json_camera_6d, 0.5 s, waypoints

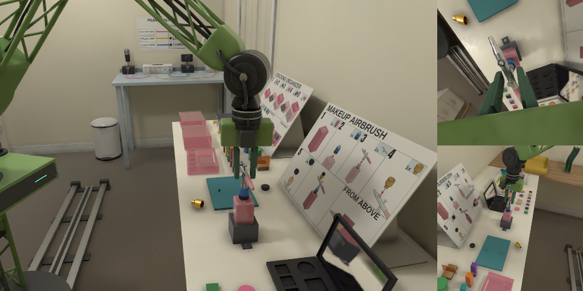R 60 75 761, 0 93 37, 100 -1 2, 26. Base. Camera 515, 0 -93 -37
{"arm": {"position": [0.060, 0.075, 0.761], "rotation": [-0.018, -0.371, 0.928, 1.000, -0.006, 0.017], "gripper": 0.026}, "base": [0.000, 0.000, 0.000]}

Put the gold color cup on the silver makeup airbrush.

{"arm": {"position": [0.057, 0.028, 0.746], "rotation": [-0.488, -0.272, 0.829, 0.869, -0.241, 0.432], "gripper": 0.026}, "base": [0.000, 0.000, 0.000]}
